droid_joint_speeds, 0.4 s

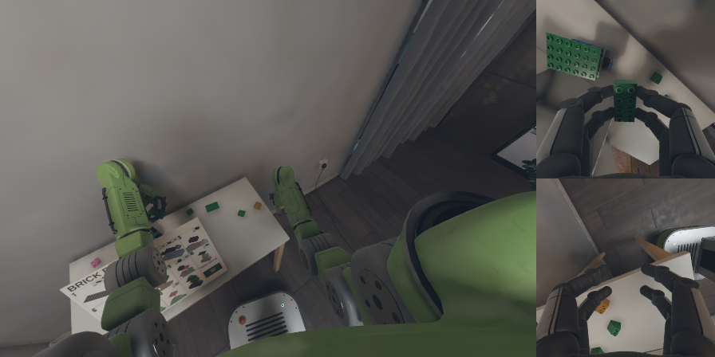R joints 1 5 21 64 145 111 -31, 508 -200 69, -1 1 -100, -100 10 1, 44, tips 18 -30 147, 18 30 146, -18 30 147, -18 -30 147. L joints 13 13 40 50 133 129 -96, 570 313 205, 0 0 -100, 80 -59 0, 25, tips 18 19 146, 18 -21 146, -18 -21 146, -18 19 146. Torso joints 831. Base. Camera 105 -21 909, 57 -17 -81, -29 -96 0

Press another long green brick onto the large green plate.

[0.00, 0.00, 0.00, 0.00, 0.00, 0.00, 0.00, 0.65, 0.000, 0.000, 0.000, 0.000, 0.000, 0.000, 0.000, 0.000, 0.000, 0.000, 0.000, 0.000, 0.48, -0.05, 0.01, -0.08, 0.14, -0.20, -0.80, 0.92, 0.000, 0.000, 0.000, 0.000, 0.000, 0.000, 0.000, 0.000, 0.000, 0.000, 0.000, 0.000, 0.000, 0.000, 0.000, 0.000]
